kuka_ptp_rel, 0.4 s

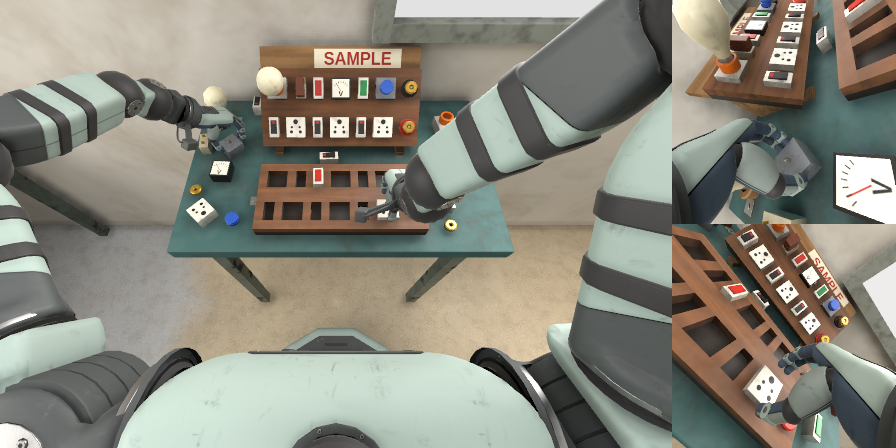R joints 146 -3 28 137 27 23 24, 420 -108 67, 0 0 -100, 100 0 0, 52, tips 13 7 104, 20 72 105, 5 72 105, -8 34 55. L joints 107 41 46 73 22 -25 -88, 615 259 29, 0 0 -100, -70 72 0, 39, tips 12 -14 104, 20 -65 105, 5 -65 105, -9 -34 53. Torso joints 658. Base. Head 0 63. Camera 117 1 571, 45 0 -89, 0 -100 0

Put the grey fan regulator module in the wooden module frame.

R: PTP_REL {A1 1.72, A2 1.59, A3 -0.21, A4 0.27, A5 -0.64, A6 -1.38, A7 -2.11}
R: GRIP(54.2)
R: SET_thumb({thumb_x 0.1, thumb_y -1.1, thumb_z 0.0})
R: SET_index({index_x 0.0, index_y 1.2, index_z 0.0})
L: PTP_REL {A1 2.72, A2 0.32, A3 -0.22, A4 1.64, A5 1.53, A6 -0.25, A7 0.73}
L: GRIP(23.6)
L: SET_index({index_x -0.1, index_y 1.1, index_z -0.1})
L: SET_middle({middle_x 0.0, middle_y 1.0, middle_z -0.1})
L: SET_ring({ring_x 0.0, ring_y 0.0, ring_z -1.5})
